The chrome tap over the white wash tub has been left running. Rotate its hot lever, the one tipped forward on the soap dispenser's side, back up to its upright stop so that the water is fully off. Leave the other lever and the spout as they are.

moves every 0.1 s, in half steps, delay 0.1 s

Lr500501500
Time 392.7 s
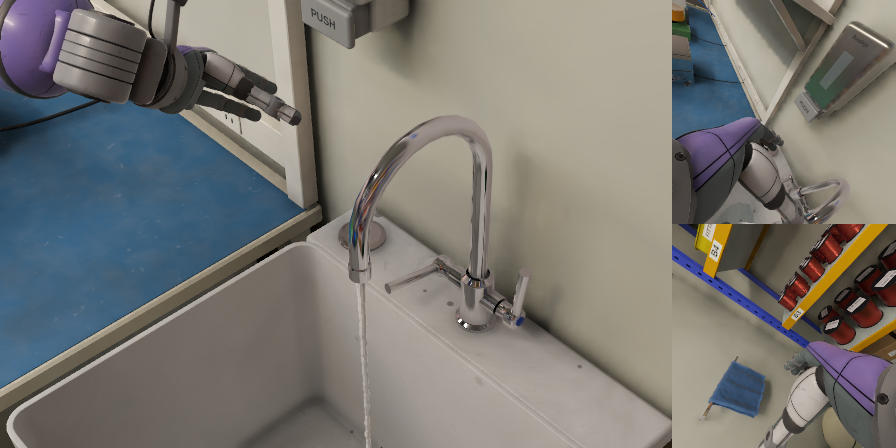C541 R475705362581510558555521419096t515488623i521606624m504606625r487607622e388748313 L477668486583555503527464411096t515512623i521394624m504394625r487393622e385648502

L500510504t500494501i500506501m500506500r500506500
L501526508500502502500t500489501i500511501m500512500r500512500
L505546516500506506500t500488501i500512501m500512500r500512500
L506564523499508508500t500487500i500512500m500512500r500512500
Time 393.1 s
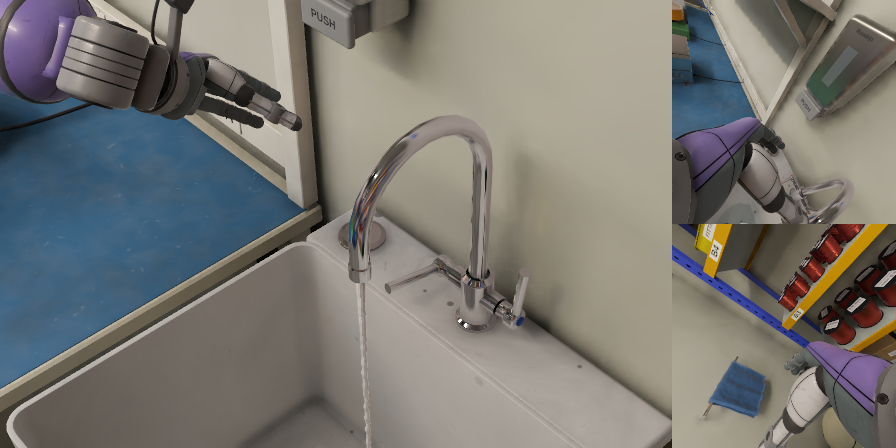C541 R475705362581510558555521419096t515488623i521606624m504606625r487607622e388748313 L477671487583556502527464410086t515504624i521403626m504403625r487402622e384650502

L506580528499508510500t500488500i500511500m500512500r500512500
L506592532499508510500t500488500i500511500m500512500r500512500
L508598533499510512500t500488500i500511500m500512500r500512500
L510596531497510512500t500489500i500511500m500512500r500512500
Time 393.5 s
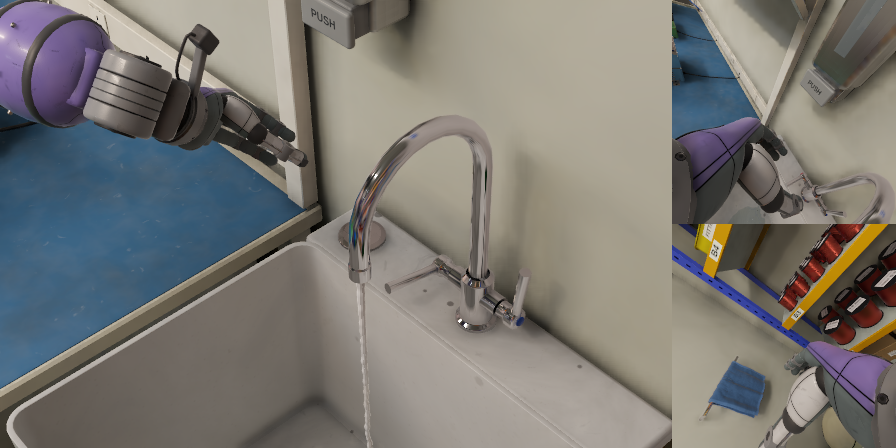C541 R475705362581510558555521419096t515488623i521606624m504606625r487607622e388748313 L478689493579562497523466409057t515489624i521418626m504417625r488417622e382656505

L512598531497510512500t500491500i500505500m500505500r500505500
L514600531499510512500t500498500i500506500m500505500r500505500
L516598529499510512500t500498500m500503500
L520598525499510512500t500496499i500504499
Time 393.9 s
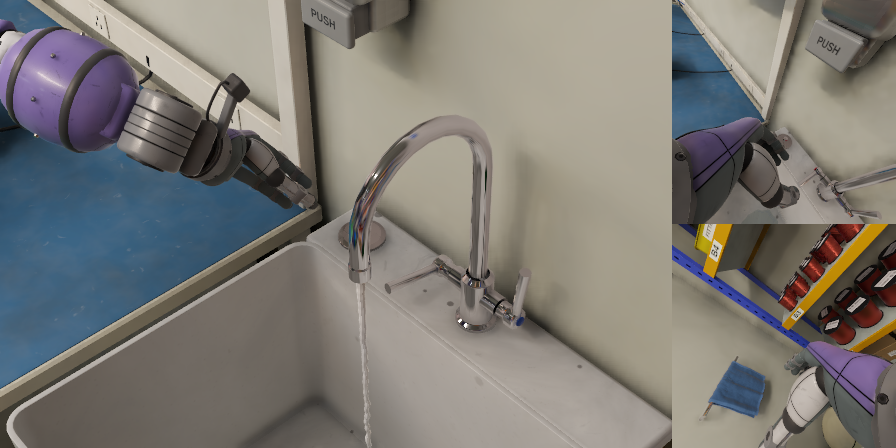C541 R475705362581510558555521419096t515488623i521606624m504606625r487607622e388748313 L481710499572568490519466408039t515480624i521427626m504426625r488426622e382658506

L525598522499512514500t501483497i500510498m500505499
L529598518499512514500t500498500i500502500m500501500
L533592512499512512500t500503501i500497501
L536582506499510512500
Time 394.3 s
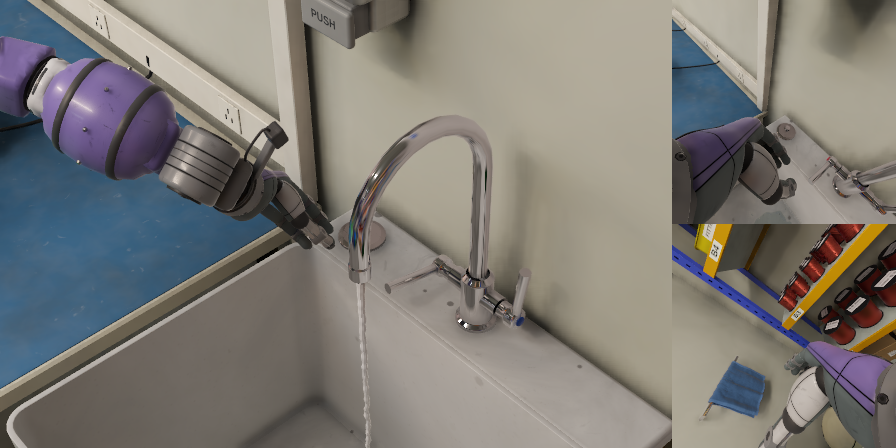C541 R475705362581510558555521419096t515488623i521606624m504606625r487607622e388748313 L486731503564575483514467407025t516472623i521433625m504430625r488428622e389664507

L534568502499508510500i500497500m500499500
L530550500499506508500
L522534498500506506500
L514522497500504504500
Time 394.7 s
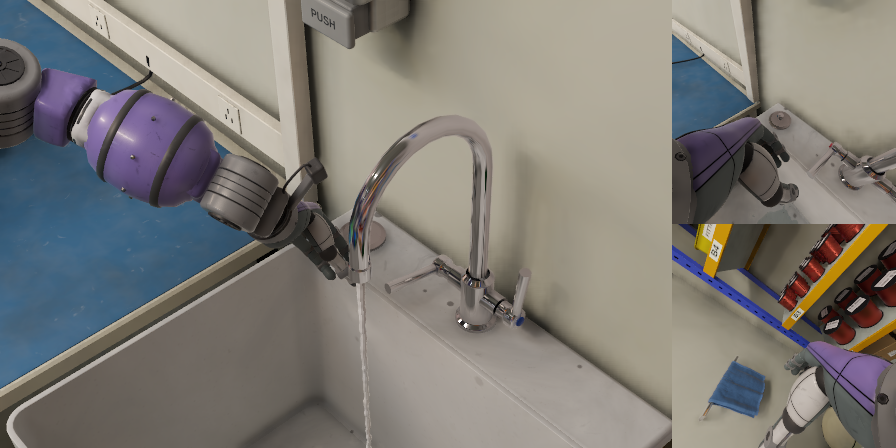C541 R475705362581510558555521419096t515488623i521606624m504606625r487607622e388748313 L493745503557579478510467406033t515477625i521429625m504429625r488428622e398675507

L508512499
hold
hold
L500500500t500499500r500501500
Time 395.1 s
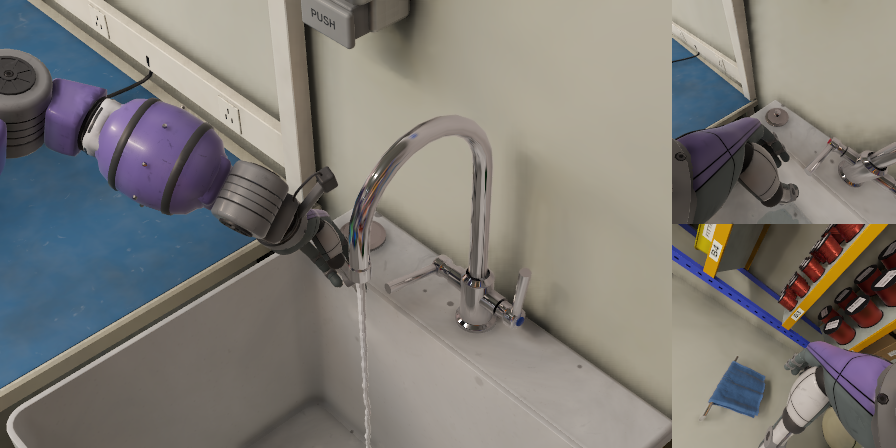C541 R475705362581510558555521419096t515488623i521606624m504606625r487607622e388748313 L494747503556580478510467406033t515477625i521429625m504429625r488428622e401678507

L508510499498500500500t500494500i500505500m500505500r500505500
L516522495494502502500r500505500
L524534494490502501500t500495500i500505500m500505500r500505500
L532538494488502501500t500495500i500505500m500505500r500505500
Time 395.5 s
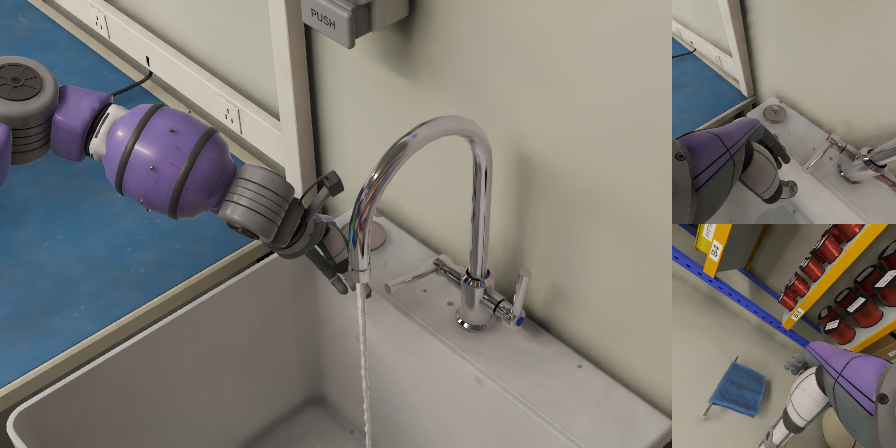C541 R475705362581510558555521419096t515488623i521606624m504606625r487607622e388748313 L497750502555579475509464407024t515472625i521433625m504433625r488433622e402680507

L537536493484502501500i500505500m500505500r500505500
L539532491480504501500t500496500i500505500m500505500r500505500
L532520494482504503500t500495500i500505500m500505500r500505500
L524508498486502503500i500505500m500505500r500505500
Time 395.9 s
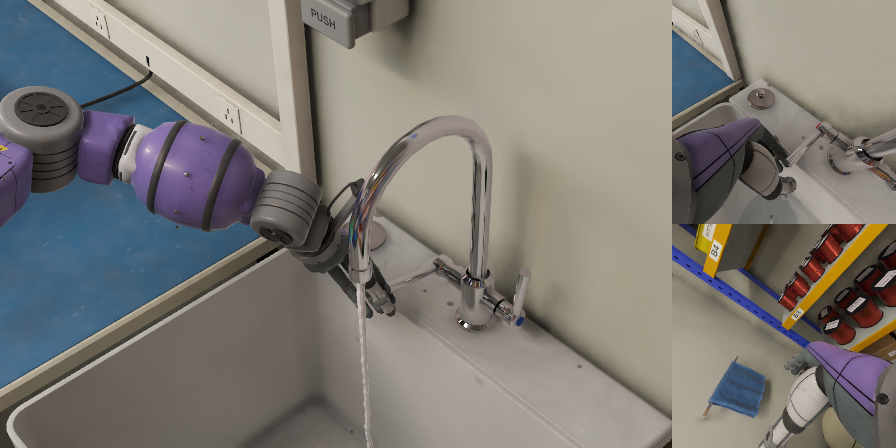C541 R475705362581510558555521419096t515488623i521606624m504606625r487607622e388748313 L504758500554576464508453412014t516467625i521439625m504439625r488439622e407689505

L518498499490502501500t499495500i500505500m500505500r500505500
L512492499t499495500i500505500m500505500r500505500
L508490501t500495500i500505500m500505500r500505500
L504488500t500495500i500501500m500505500r500505500
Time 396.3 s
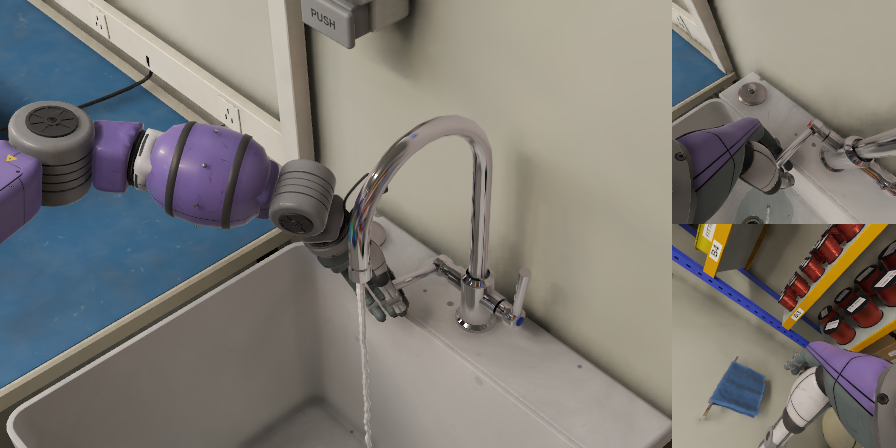C541 R475705362581510558555521419096t515488623i521606624m504606625r487607622e388748313 L507757500552574458507447415003t515462625i521444626m504444625r488444622e410693503

L504484500t501495498i500505498m500501499r500505500
L504480500502500496500t502484493i499513495m500503498
L504474500t504472484i499522490m501506495
L504464502504502496500t505467479i498527487m501510494
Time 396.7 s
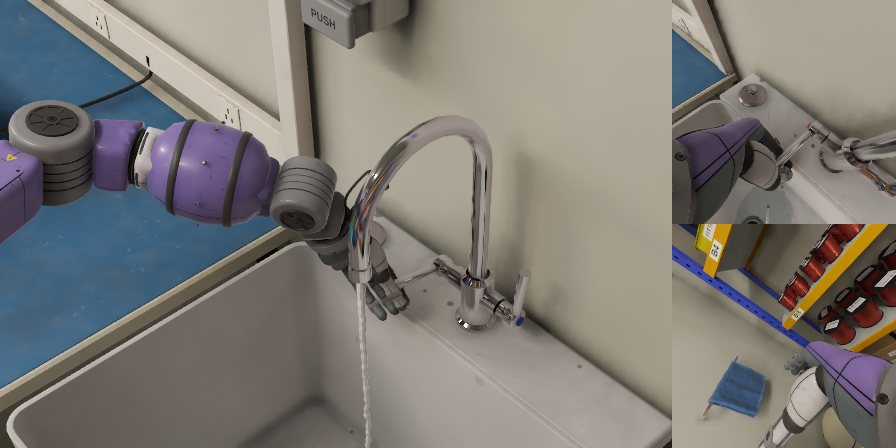C541 R476705362581510558555521419096t515488623i521606624m504606625r487607622e388748313 L508756500552574458508447415000t516454623i521442626m504448625r487450622e410693503

L506456504506502496500t504473482i501529486
L505446508508502497500t504475484i503530485
L513442513508504495500t503475483i500530486m500503498
L519446519509504493500
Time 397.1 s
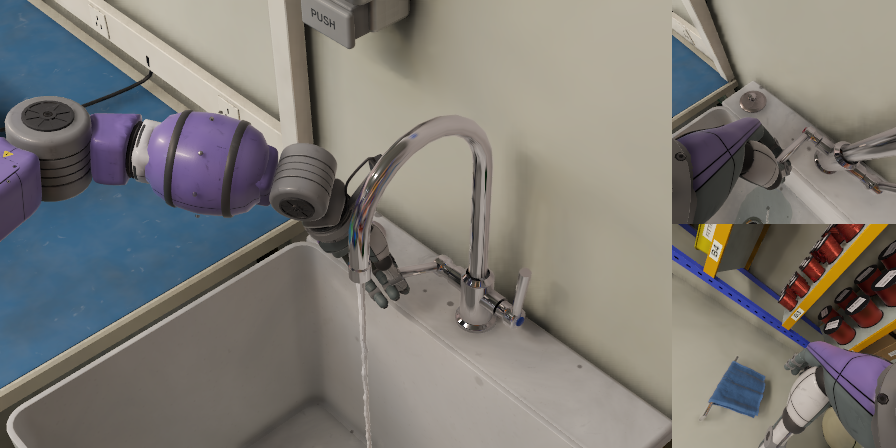C541 R476705362581510558555521419096t515488623i521606624m504606625r487607622e388748313 L508750501552575460507449414000t519447619i519440626m505457619r488451622e410692503

L522452524509504493500
L526460524508504495500t503476484
L531466522508504495500
L533470522510504495500r500499500
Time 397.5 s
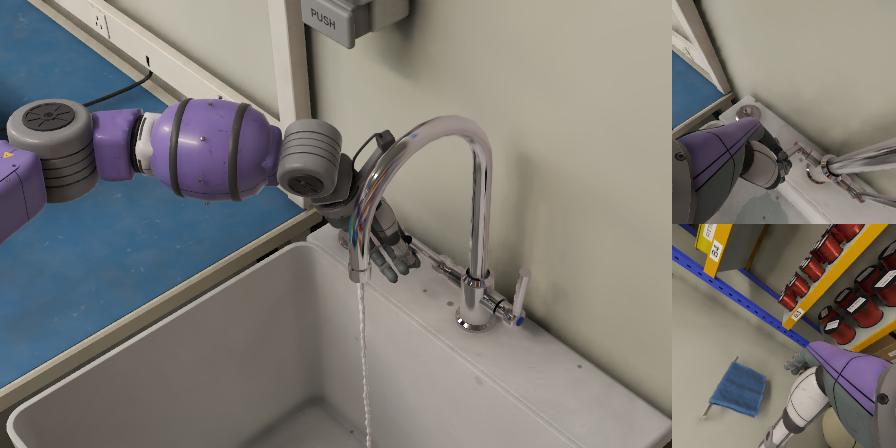C541 R475705362581510558555521419096t515488623i521606624m504606625r487607622e388748313 L512743505553576462504453412000t517446619i520441626m505456619r488451622e412692503

L535484520508504495500
L533488518506504494500
L529492516506504494500i499528487r500499500
L525496512
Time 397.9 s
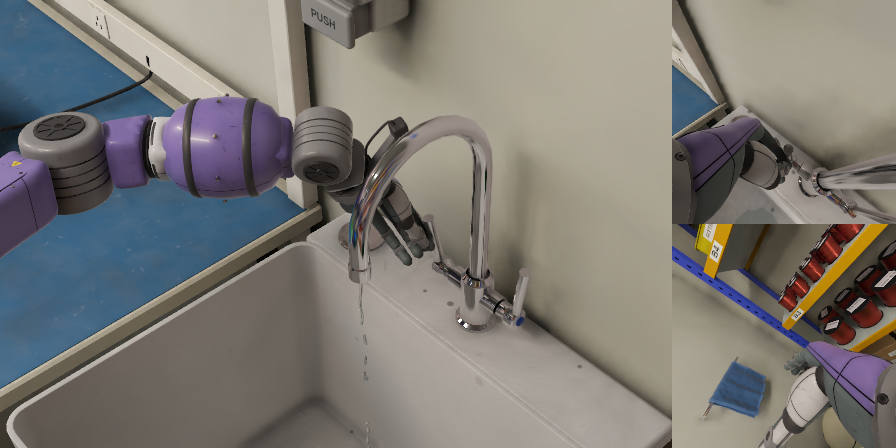C541 R475705362581510558555521419096t515488623i521606624m504606625r487607622e388748313 L516741508554576464502456410000t517446619i520442626m505457619r488450622e415695500

L521498510
L520498507504502498500m500500501
Lt502483488i500523490m499498502
Lt501490493i501518493m499496503
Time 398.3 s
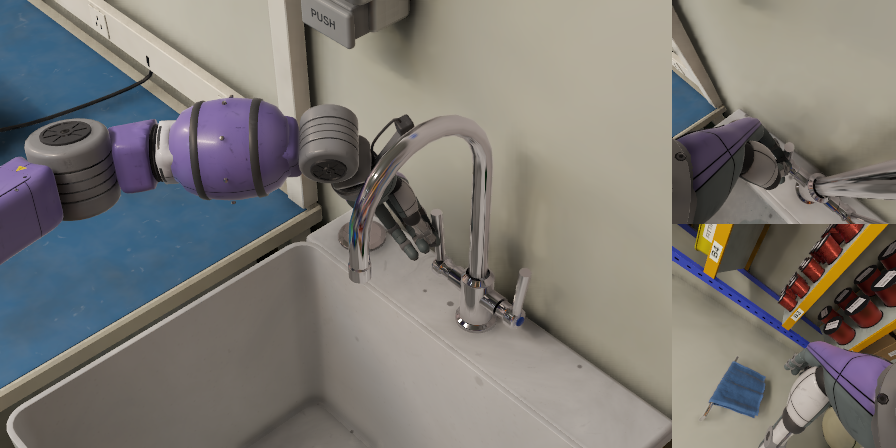C541 R475705362581510558555521419096t515488623i521606624m504606625r487607622e388748313 L518740510554576465501458409000t517447619i519442626m505457619r488449622e417696499

Lt500497497i502513496m499494504
Lt499505500i502507499m499491505
L516496501t498511502i501501501m499490506
L506494496
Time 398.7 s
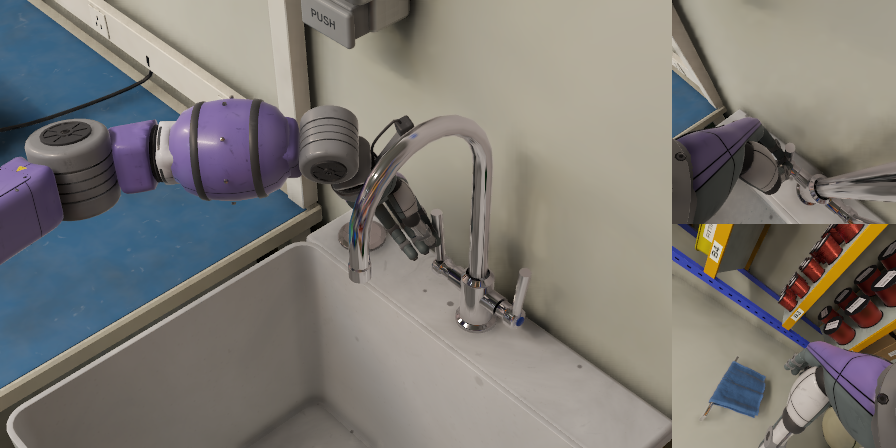C541 R475705362581510558555521419096t515488623i521606624m504606625r487607622e388748313 L518741510554577466502459409000t516453619i520445626m504454622r488449622e417696499

L490494493504502496500t499506501i502498501m500495502
L467492490506500498500t499515503i502485502m500486503r499487503
L447488486508500501500t499538505i501464502m500464504r499466504
L433482485508500501500t500548501i500457498m500453500r499454501
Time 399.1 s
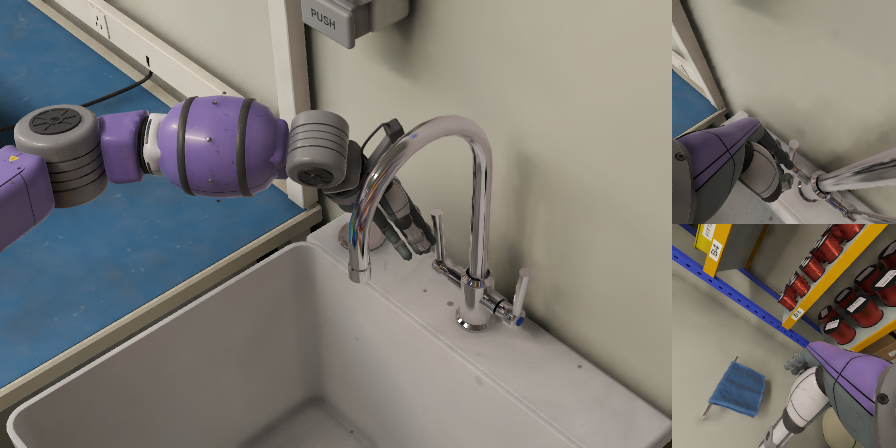C541 R476705362581510558555521419096t515488623i521606624m504606625r487607622e388748313 L515739508556577468501461408013t514467623i522438628m504440627r487442624e413693502

L429478485508500501500t501537498i499463495m500465498r501464498
L425472487508498501500t501521496m500479496
L426472491508498503500r501488497e445434512
L434474495506500502500t501504499e447448508
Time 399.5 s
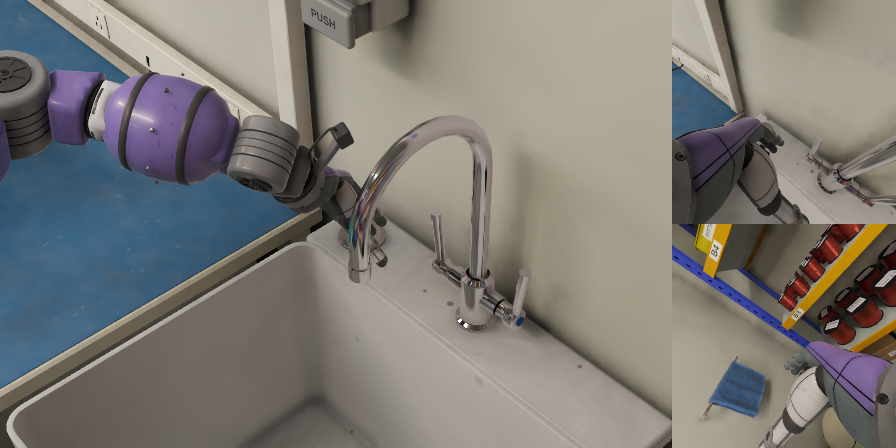C541 R475705362581510558555521419096t515488623i521606624m504606625r487607622e388748313 L500734506557578474502468405096t515511623i522394624m503396626r487399623e401679507

L448478498504500502500t500501500
L464484500
L478488498502500500500t500499501i499501500
L490494499
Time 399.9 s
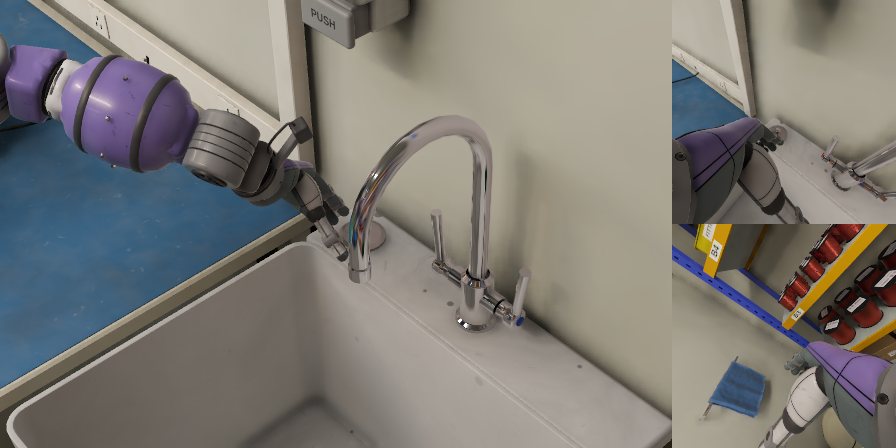C541 R475705362581510558555521419096t515488623i521606624m504606625r487607622e388748313 L489729505556579477502470404096t515513622i522394624m503394625r487393622e392669508

hold
hold
hold
hold
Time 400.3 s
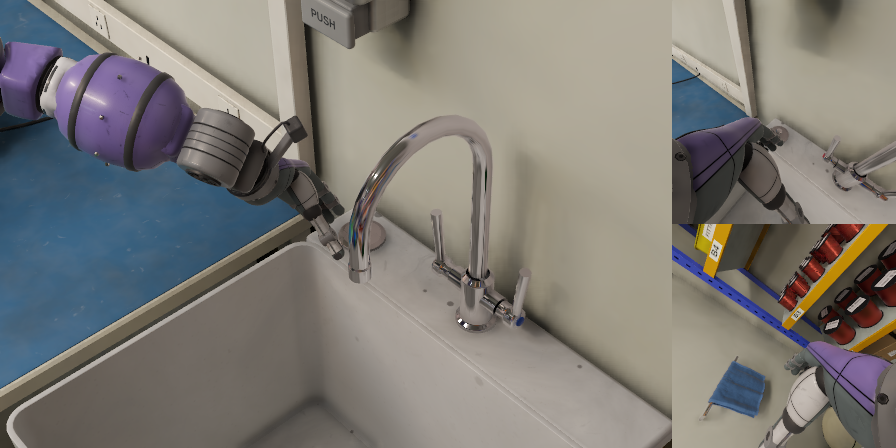C541 R475705362581510558555521419096t515488623i521606624m504606625r487607622e388748313 L489729505556579477502471404096t515512623i521395624m503394625r487393622e391668508

hold
hold
hold
hold
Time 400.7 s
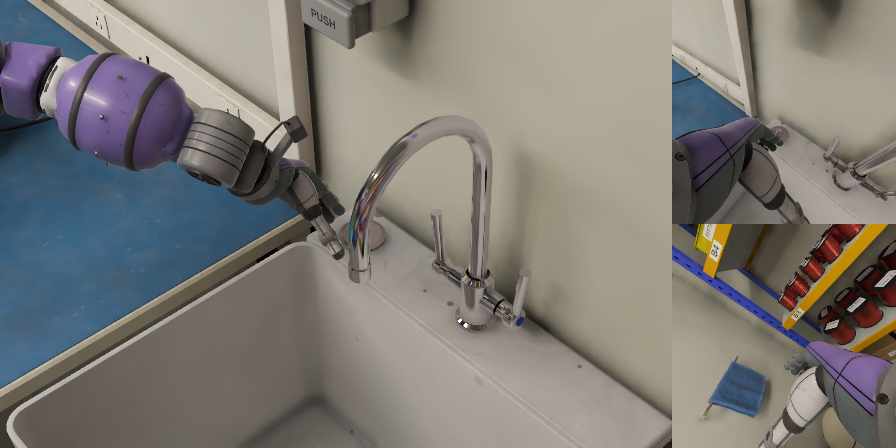C541 R475705362581510558555521419096t515488623i521606624m504606625r487607622e388748313 L489729505556579477502471404096t515512623i521395624m503394625r487393622e391668508

hold
hold
hold
hold
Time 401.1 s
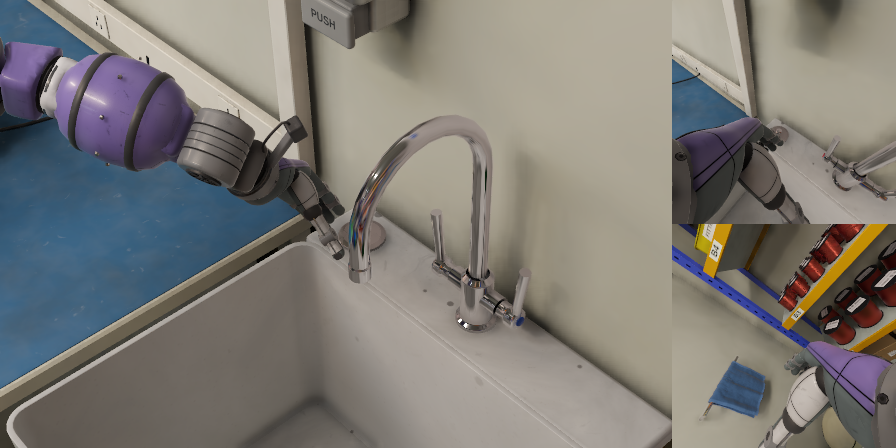C541 R475705362581510558555521419096t515488623i521606624m504606625r487607622e388748313 L489729505556580477502471404096t515512623i521395624m503394625r487393622e391668508

hold
hold
hold
hold
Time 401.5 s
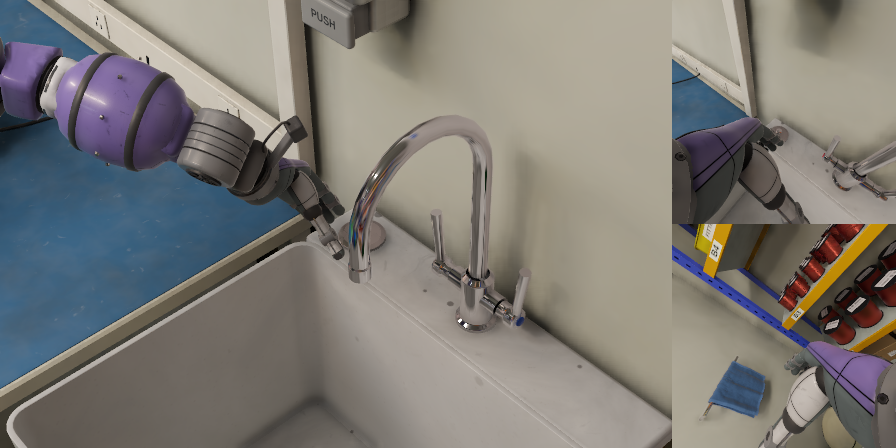C541 R475705362581510558555521419096t515488623i521606624m504606625r487607622e388748313 L489729505556580477502471404096t515512623i521395624m503394625r487393622e391668508

done
